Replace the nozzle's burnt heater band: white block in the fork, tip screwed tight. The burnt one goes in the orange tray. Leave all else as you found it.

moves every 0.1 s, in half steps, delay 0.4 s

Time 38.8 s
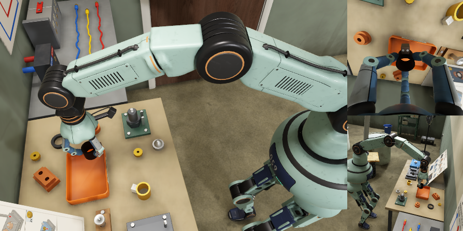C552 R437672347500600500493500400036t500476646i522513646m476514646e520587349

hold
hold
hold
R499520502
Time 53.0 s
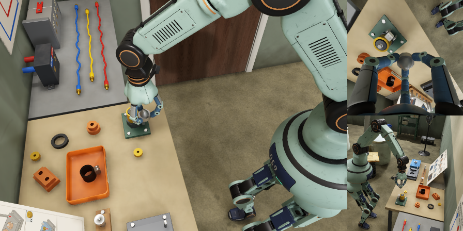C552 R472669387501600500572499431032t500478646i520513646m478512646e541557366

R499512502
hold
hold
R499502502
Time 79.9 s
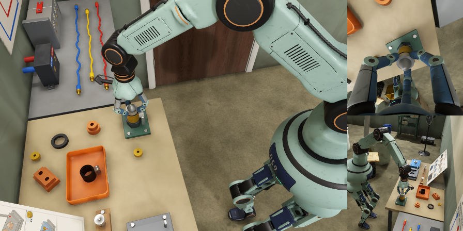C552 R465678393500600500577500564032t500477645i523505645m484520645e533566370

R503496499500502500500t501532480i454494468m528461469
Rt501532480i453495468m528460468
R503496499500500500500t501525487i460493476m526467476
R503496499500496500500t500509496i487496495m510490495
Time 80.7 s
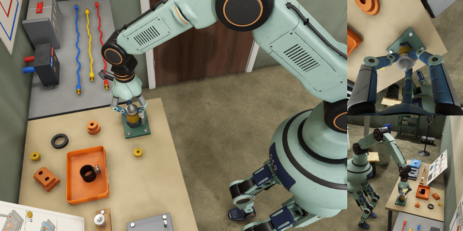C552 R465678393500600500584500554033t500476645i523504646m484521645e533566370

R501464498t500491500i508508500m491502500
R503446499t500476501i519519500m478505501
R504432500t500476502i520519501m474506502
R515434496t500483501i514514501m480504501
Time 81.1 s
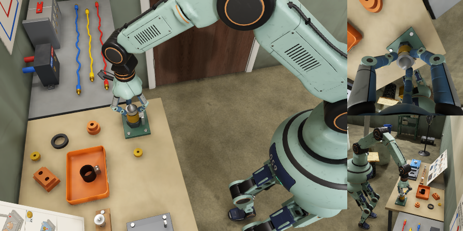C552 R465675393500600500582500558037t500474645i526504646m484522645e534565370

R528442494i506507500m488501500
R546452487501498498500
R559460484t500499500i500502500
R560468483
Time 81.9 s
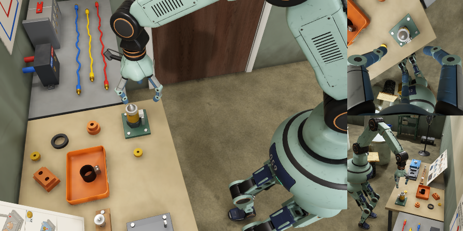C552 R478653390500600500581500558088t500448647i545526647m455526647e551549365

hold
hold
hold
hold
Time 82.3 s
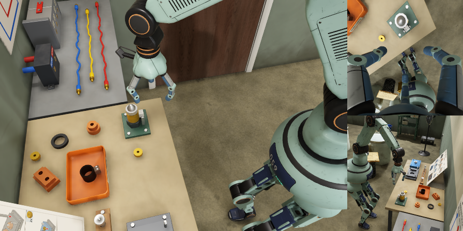C552 R484651388500600500581500558088t500448647i545526647m455526647e556545363

hold
hold
hold
hold
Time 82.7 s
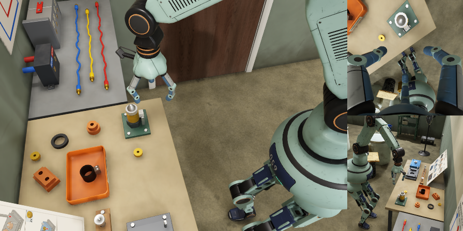C552 R484651388500600500581500558088t500448647i545526647m455526647e556545363

hold
hold
hold
hold
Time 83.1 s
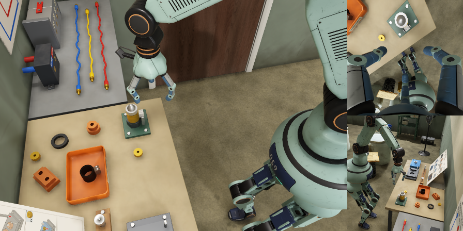C552 R484651388500600500581500558088t500448647i545526647m455526647e556545363

hold
hold
hold
hold
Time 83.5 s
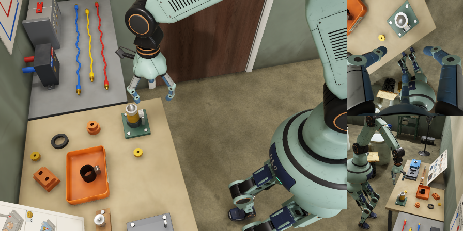C552 R484651388500600500581500558088t500448647i545526647m455526647e556545363

done
